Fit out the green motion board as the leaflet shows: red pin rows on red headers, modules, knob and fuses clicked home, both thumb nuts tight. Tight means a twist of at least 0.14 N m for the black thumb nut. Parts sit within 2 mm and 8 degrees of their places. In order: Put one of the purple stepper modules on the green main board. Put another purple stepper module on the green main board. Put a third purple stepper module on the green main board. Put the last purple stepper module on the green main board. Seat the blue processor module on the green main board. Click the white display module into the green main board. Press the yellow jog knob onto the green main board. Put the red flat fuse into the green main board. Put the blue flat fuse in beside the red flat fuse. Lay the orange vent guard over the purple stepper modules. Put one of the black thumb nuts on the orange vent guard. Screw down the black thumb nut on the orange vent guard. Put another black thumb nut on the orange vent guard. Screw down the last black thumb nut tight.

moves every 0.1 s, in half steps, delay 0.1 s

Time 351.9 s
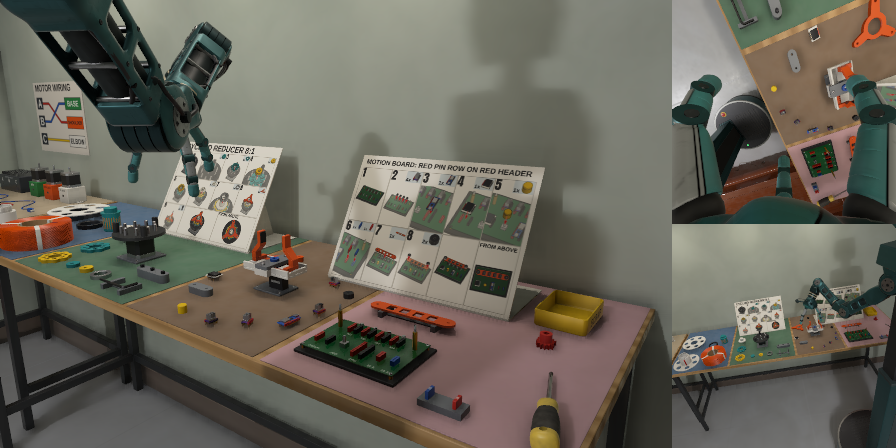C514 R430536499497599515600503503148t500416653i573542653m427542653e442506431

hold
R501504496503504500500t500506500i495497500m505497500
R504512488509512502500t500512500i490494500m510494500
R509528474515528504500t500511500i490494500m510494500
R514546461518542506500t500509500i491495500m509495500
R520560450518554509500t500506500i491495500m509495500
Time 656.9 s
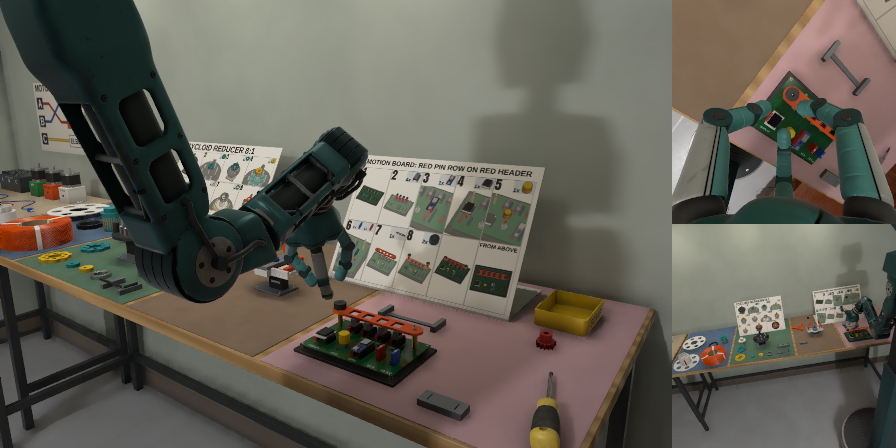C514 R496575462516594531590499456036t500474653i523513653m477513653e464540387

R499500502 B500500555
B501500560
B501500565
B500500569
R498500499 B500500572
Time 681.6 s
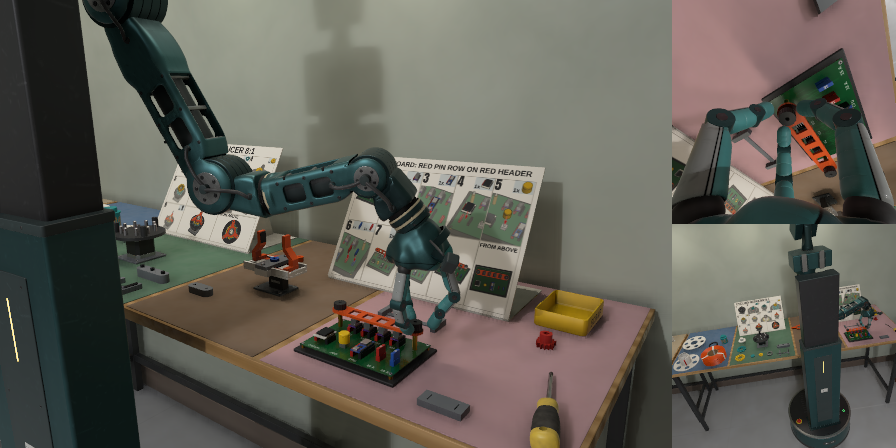C514 R534586444500600500402500519031t500477652i522513653m480511652e456536471

R496496499500470500500t500503499i496498498m504498498
R492494497500442500500t500507498i491495496m509495496
R495496496500424500500t500500501i499499500m500500501
R497498498500414500500t500498501
R498500499500408500500t500497501i503502502
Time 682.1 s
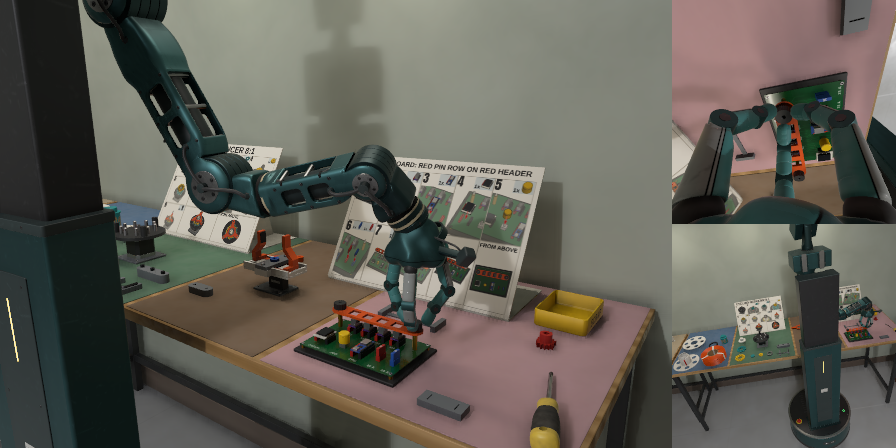C514 R533585444500600500403500474022t500480652i517510651m484509651e456535468

R501500498502404501500
R503500500502402501500
R503498500500404500500
R501500498500408500500
R500500500500410500500
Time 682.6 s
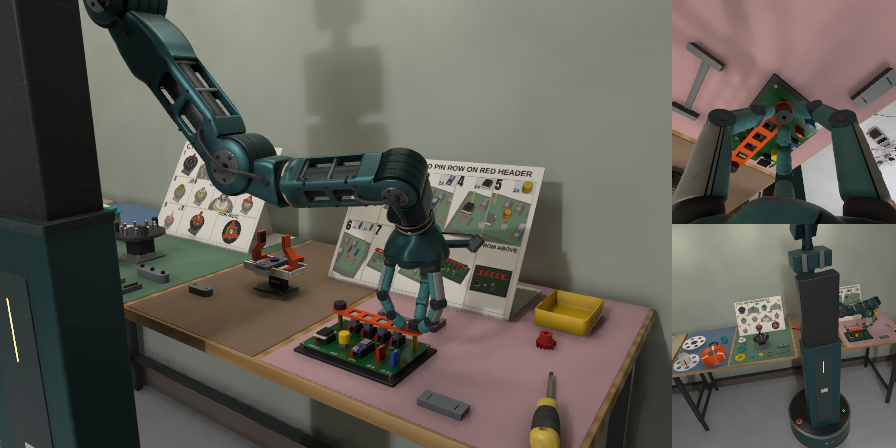C514 R533585444500600500460500408027t500478653i519511653m481511653e467526460

R500500500500416500500
R500502500500428500500t500503500i497498500m503498500
R500502500502456501500t500505500i495497500m505497500
R500502500502488501500t500505500m505497500
R500500500499524502500t500501500i498499499m502499499
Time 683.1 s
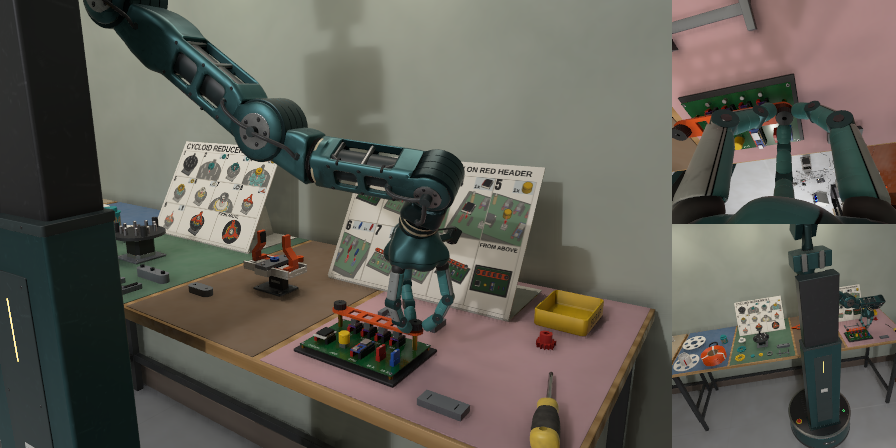C514 R533586444500600501519501402020t500482653i516509653m484509653e479512455

R500500500500550500500t500504497i494497496m506496496
R500500500500566500500t500508496i490494494m511494494
R500500500500572500500t500509496i488493494m512493494
R500500500498576499500i489494494m510494494
R500498500498580499500
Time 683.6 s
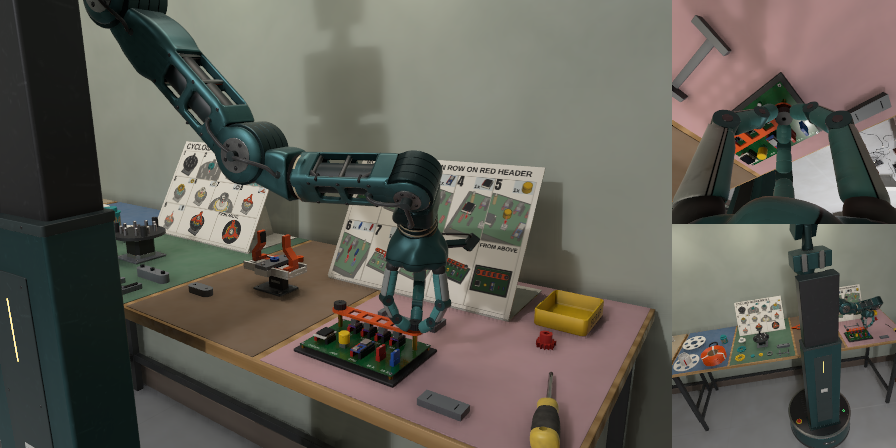C514 R533586444499600500467500405017t500483652i515508652m486508652e471521458

R500498500498584499500t500509496m511493494
R500498500500584497500t500510495i487492493m513492493
R500498500500582497500t500511494i486491492m514491492
R500498500500582500500t500512494i485491491m515491491
R500498500500578500500
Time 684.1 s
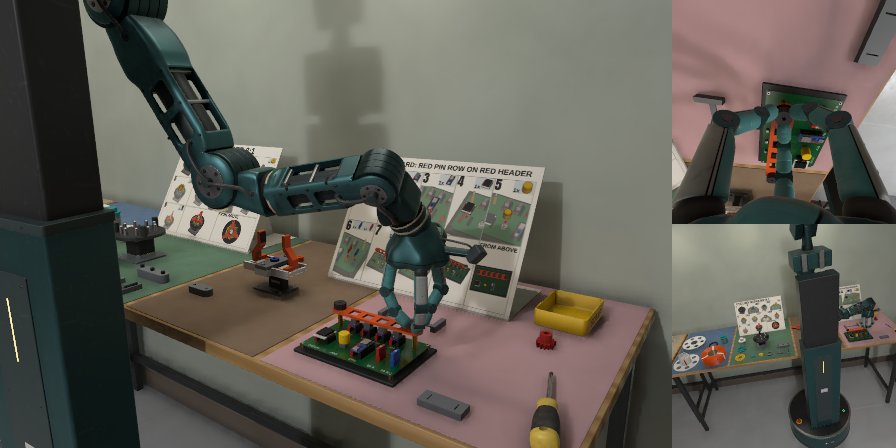C514 R533586444500600500410500456016t500483651i514508652m486508652e459532465

R500498500498574499500
R500498500498568499500
R500498500500560500500t500509496i489493494m511493494
R500496500500538500500t500503499i496498498m504498498
R500496500500510500500t500499500i501500500m499500500
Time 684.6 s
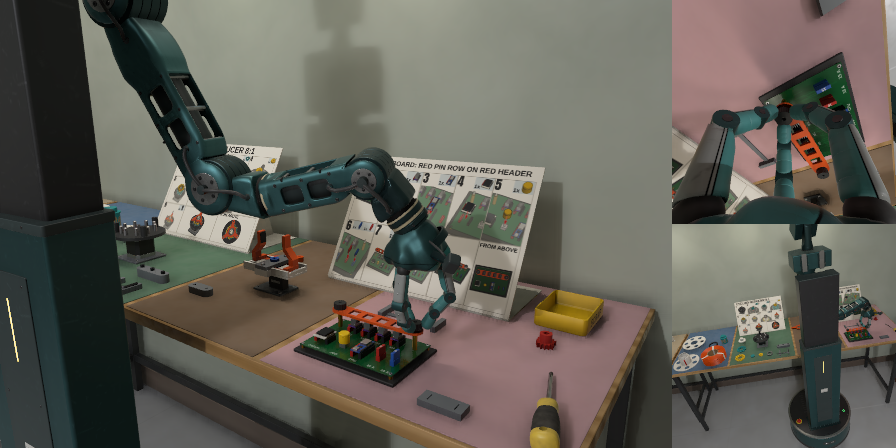C514 R533586444500600501401500516017t500483652i515508652m486508652e455536471

R498496499500472500500t500499500
R498494499500442500500t500498500i501501500m499501500
R497496500500422500500
R500500500500412500500m499500499
R500502500500408500500
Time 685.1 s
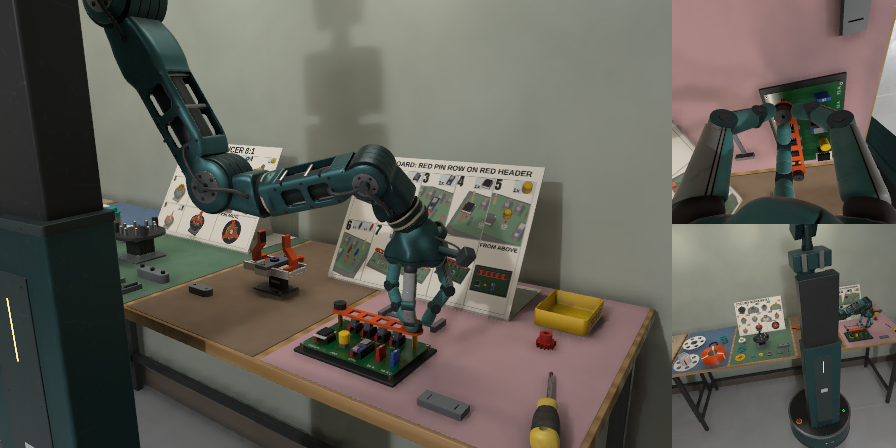C514 R533585444500600500404500474022t500480652i516509652m484509652e456535468

R500500500502404501500
R500500500502404501500i501501500m498501501
R501500498500404500500
R501500498500406500500m499501500
R500498500502410501500t500499500
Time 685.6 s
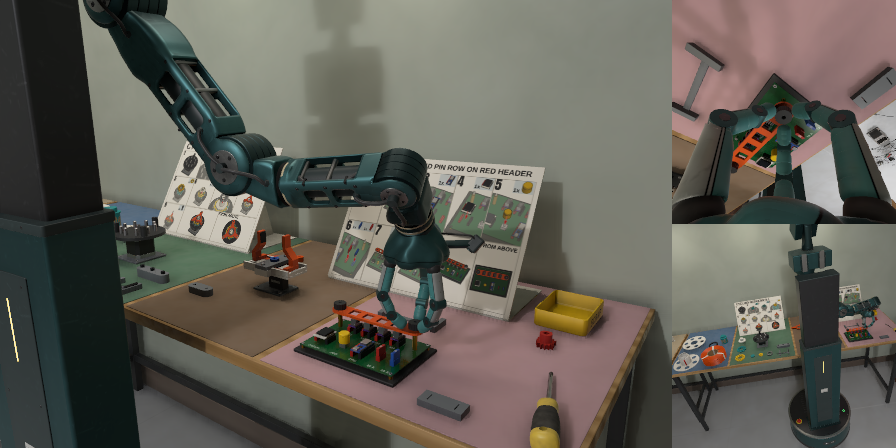C514 R533586444500600499460500408024t500480652i517510652m482510652e467526460

R500500500502418501500i501501500
R500502500500428500500t500502500i498499500m502499500
R502502501500456500500t500504500i496498500m503498500
R502502501500482500500
Rt500501500i496498500m503498500
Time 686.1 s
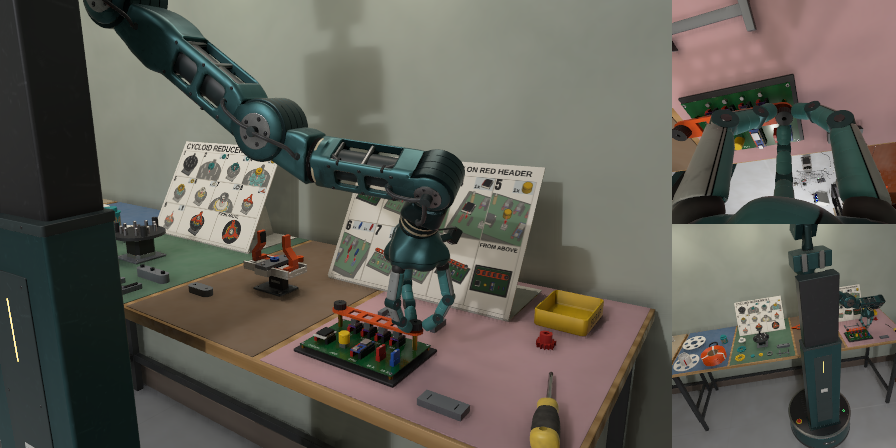C514 R533586444500600500519500402020t500482652i516509652m484509652e479512455

Rt500502499i497498498m503498499
Rt500507496i490494494m509495495
Rt500513494i485491491m514492492
R500500500500506500500i484491491m515491491
R498500499500526500500
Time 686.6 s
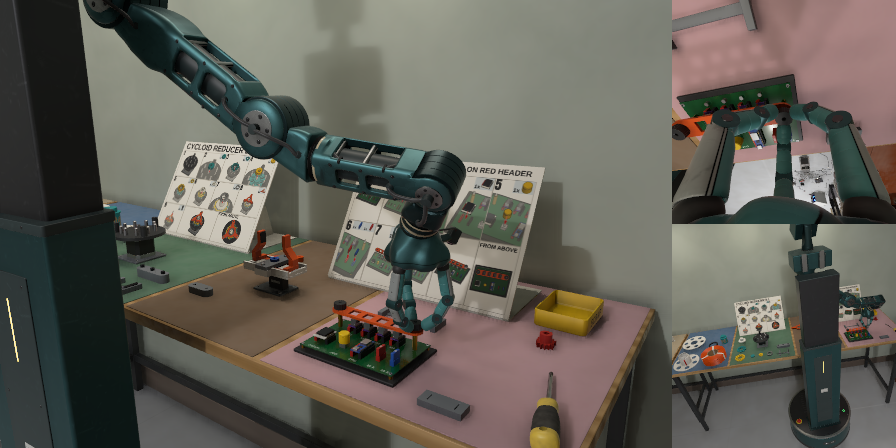C514 R533586444500600500519500402017t500483651i514508652m486508651e480511455

R498500499500550500500
R498498499500564500500
R500500500500572500500m514492492
R500500500500578500500
R497498500498580499500
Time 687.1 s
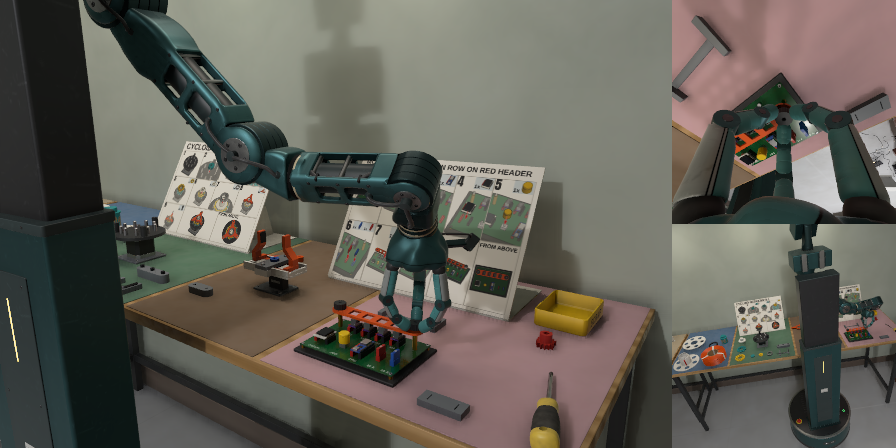C514 R534586444499600500467500406016t500483652i514508652m486508651e471521458

R497498500498582499500
R500500500500584500500
R500498500500584500500
R497498500498582499500
R499498502498578499500
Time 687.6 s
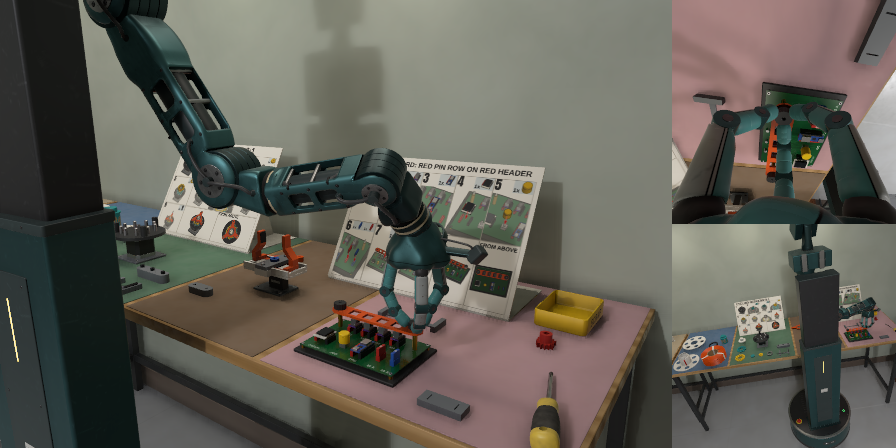C514 R533586444499600501410499456016t500483652i514508652m486508651e460532465

R500498500498574499500
R500498500498568499500
R500498500500560500500t500509496i489493494m510493494
R500498500500538500500t500503498i496498498m504498498
R500496500500510500500t500499500i501500500m499500500
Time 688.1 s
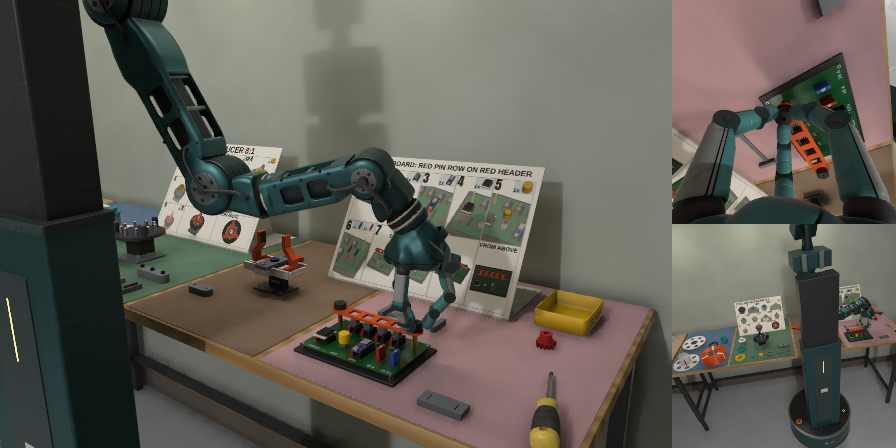C514 R533586444500600501401500516017t500483652i514508652m486508651e455536471

R500496500500472500500t500499500i501501500
R498494499500442500500t500498500i501501500m499501500
R497496500499422502500
R498500499500414500500
R500500500502408501500
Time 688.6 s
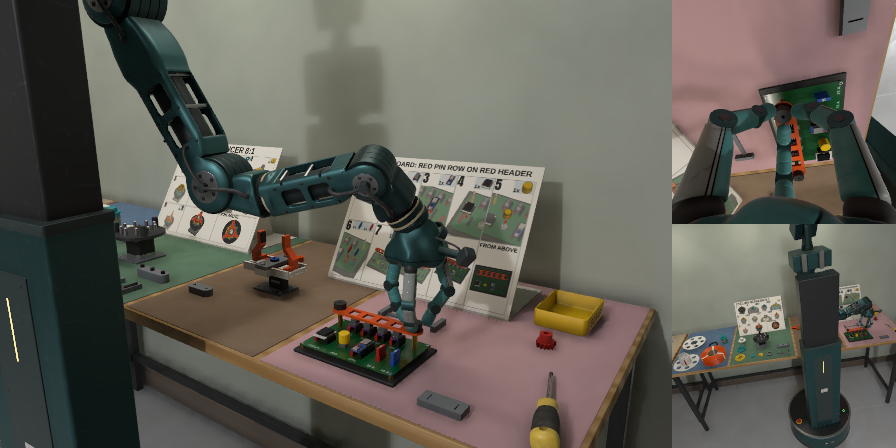C514 R533585444499600499404499474022t500480652i516509652m484509652e456535468

R500500500502404501500i501501500
R500500500500402500500
R501500498500404500500
R501500498502408501500
R500500500502410501500t500499500m499501500
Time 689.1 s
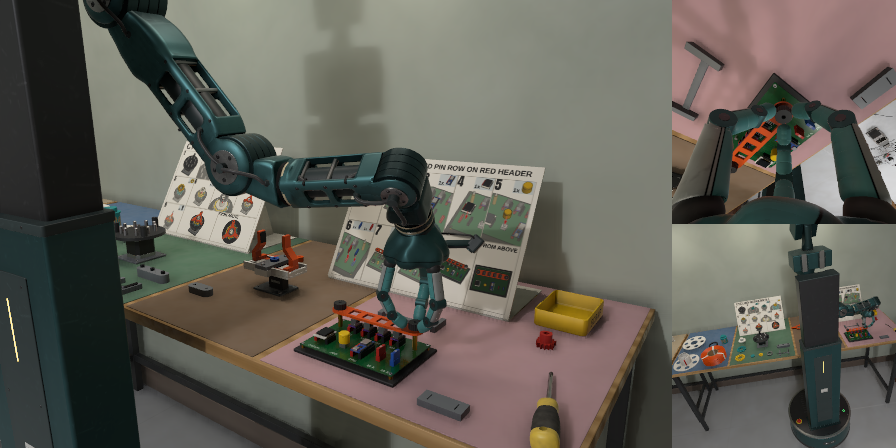C514 R533586444500600499460499408023t500480652i517510652m484509652e467526460

R502500501500416500500
R503502500500428500500t500502501i498499501m501499501
R500502500502458501500t500504501i497498501m503498501
R500502500500488500500t500504500i496498500
R500502500500522500500t500502499i497498498m503498499
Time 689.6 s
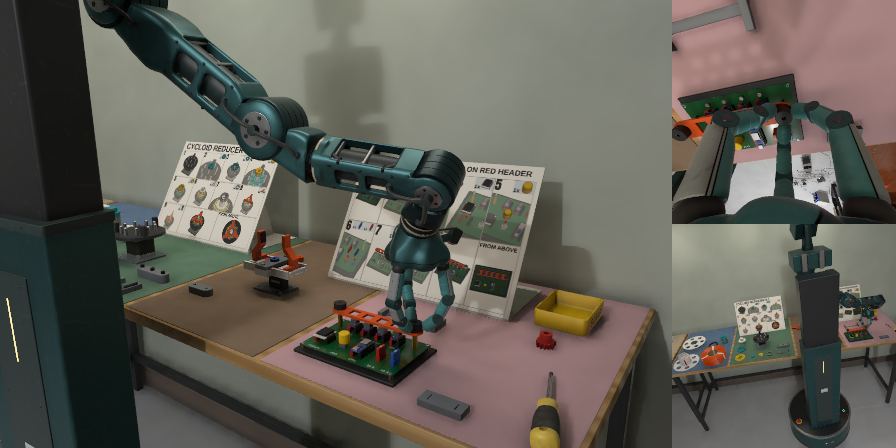C514 R533586444500600500518500402020t500481653i516509653m484509653e479512455

R499500502500550500500t500507496i491495495m509495495
R498500499500566500500t500512494i485491491m515491491
R500500500500572500500t500513493i484491490m516491490
R499500502500578500500
R497498500498582499500t500512494i485491491
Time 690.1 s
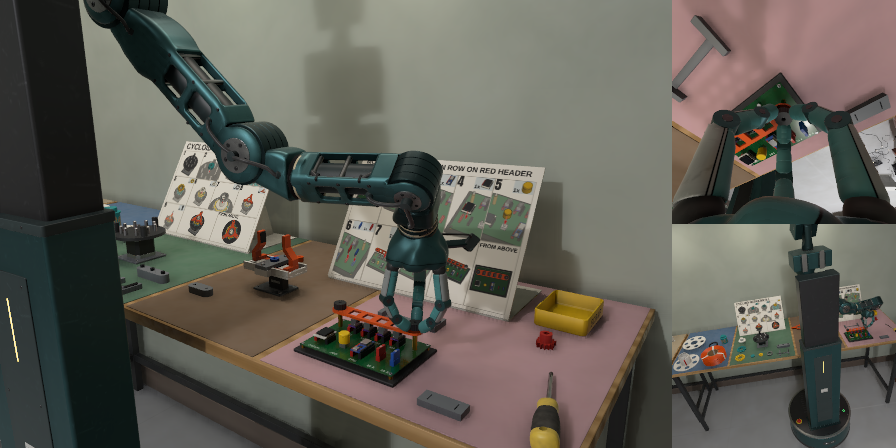C514 R534586444499600500467500406016t500483652i514508652m486508652e471521458

R497498500500582497500
R499498502500584497500
R499498502500584500500
R499498502500582500500
R500498500498578499500
